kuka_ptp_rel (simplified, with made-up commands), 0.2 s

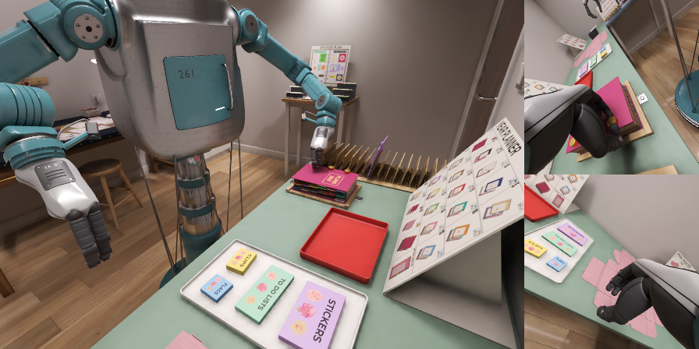R joints -16 63 10 122 46 -60 29, 396 -404 163, 0 0 -100, 100 0 0, 33, tips 15 23 124, 21 71 125, 4 71 125. L joints 14 62 -39 107 81 -44 -45, 356 271 50, 0 0 -100, -42 91 0, 5, tips 18 -32 106, 18 -59 108, 6 -44 72. Torso joints 387. Base. Camera 794 -447 427, -63 64 -44, 72 69 -2

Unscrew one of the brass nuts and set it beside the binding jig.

R: PTP_REL {A1 0.03, A2 0.00, A3 -0.02, A4 0.05, A5 -0.03, A6 -0.05, A7 0.05}
R: GRIP(33.4)
L: PTP_REL {A1 -3.19, A2 0.96, A3 1.12, A4 2.88, A5 -8.30, A6 4.43, A7 13.45}
L: GRIP(0.0)
L: SET_thumb({thumb_x 1.1, thumb_y -0.8, thumb_z -1.1})
L: SET_index({index_x 0.8, index_y 1.1, index_z -0.1})
L: SET_middle({middle_x 0.1, middle_y -0.1, middle_z -2.7})
